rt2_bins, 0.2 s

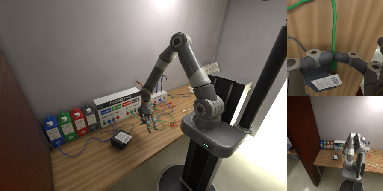R 197 -392 130, 10 6 -99, 0 100 6, 1, tips 0 -16 158, 30 96 176, 0 8 159, -30 100 174. Base. Camera 682 270 841, -51 -71 -48, -81 59 -1

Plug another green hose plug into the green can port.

0 144 143 164 128 128 123 255 128 124 130 128 134 125 128 133 132 128 132 125 128 128 128
